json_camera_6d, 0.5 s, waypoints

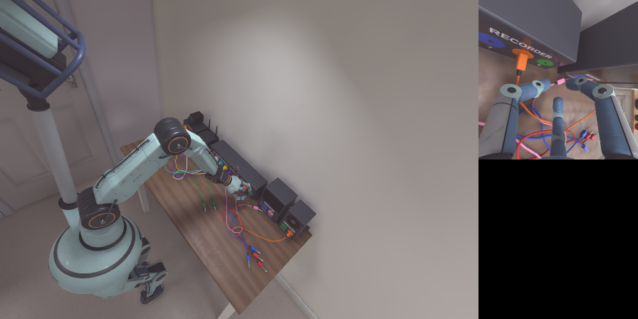R 34 182 1210, 61 48 62, 46 42 -78, 29, tips 0 -22 146, 19 11 147, -20 12 147. Base. Camera 1889, 18 -67 -72
{"arm": {"position": [0.034, 0.182, 1.210], "rotation": [0.641, -0.767, -0.035, 0.460, 0.420, -0.782], "gripper": 0.029, "thumb": [0.000, -0.022, 0.146], "index": [0.019, 0.011, 0.147], "middle": [-0.020, 0.012, 0.147]}, "base": [0.000, 0.000, 0.000]}

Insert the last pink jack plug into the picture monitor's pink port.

{"arm": {"position": [0.057, 0.243, 1.224], "rotation": [0.791, -0.601, -0.109, 0.242, 0.472, -0.848], "gripper": 0.029, "thumb": [0.000, -0.022, 0.146], "index": [0.019, 0.011, 0.146], "middle": [-0.020, 0.011, 0.147]}, "base": [0.000, 0.000, 0.000]}
